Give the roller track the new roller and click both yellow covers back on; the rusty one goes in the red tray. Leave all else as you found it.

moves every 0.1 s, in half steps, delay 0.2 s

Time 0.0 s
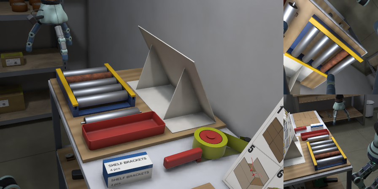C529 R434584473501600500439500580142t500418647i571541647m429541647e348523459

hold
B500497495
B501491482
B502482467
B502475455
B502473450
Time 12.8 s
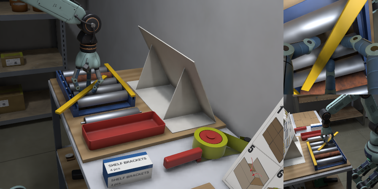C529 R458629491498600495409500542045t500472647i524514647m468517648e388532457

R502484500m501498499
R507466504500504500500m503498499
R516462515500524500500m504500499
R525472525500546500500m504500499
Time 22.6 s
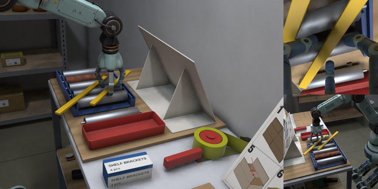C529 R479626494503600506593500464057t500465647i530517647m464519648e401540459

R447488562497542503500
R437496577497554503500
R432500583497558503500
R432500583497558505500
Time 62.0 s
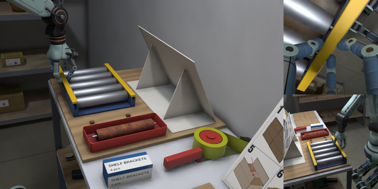C529 R430629508507600496410504458025t500478647i516511646m483511645e374527453

R500510500501500496500
R498512500
R500512500500500498500
R500508500
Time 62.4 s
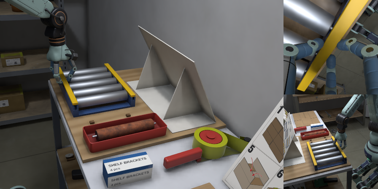C529 R430630508509600496410506458025t500478647i516511646m483511645e374527453

hold
hold
Rm502498500
Rt500502499i500499500m500499501
Rt500498499i504501500m496502501
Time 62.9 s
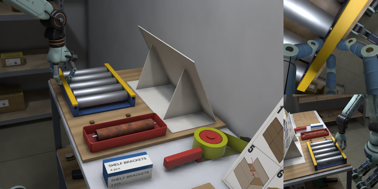C529 R430632508509600496410506458025t500478647i516511646m483511645e374527453

Rt500495500i507503501m494503501
Rt500495500i507503501m493503501
Rm496502501
hold
hold
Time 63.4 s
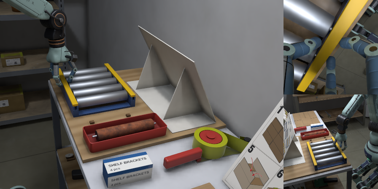C529 R429632508509600496410506458038t500472647i523514646m477514647e374527453

R500490500
R502482500
R504480499503500503500
R505482497504500509500t500505500i496497500m505497500
R505488497505500511500
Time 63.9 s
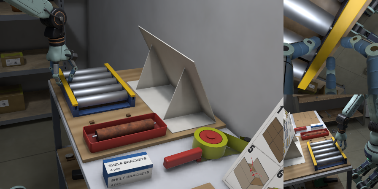C529 R430629508509600496410506458039t500472647i524514646m476514647e373526452

R505496497504500509500t500505500i496497500m505497500
R506500499503500505500t500505500i496498500m505497500
R503500497t500505500i496498500m505497500
R501500498t500505500i496498500m505497500
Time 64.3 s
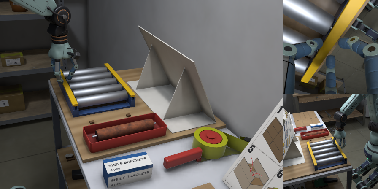C529 R431627507502600499409502458030t500477647i520511647m481511647e374526452

R501500498t500505500i496498500m505497500
Rt500505500i496498500m505497500
R502502500t500505500i495497500m505497500
Rt500505500i495497500m506497499
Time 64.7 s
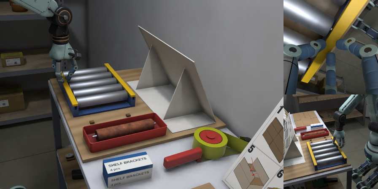C529 R431627507501600500409501458018t500483647i516509647m486508647e374527452

Rt500505500i495497500m506497499
Rt500505500i495497500m505497500
R500502500t500505500i495497500m504497500
R500508498t500505500i495497500
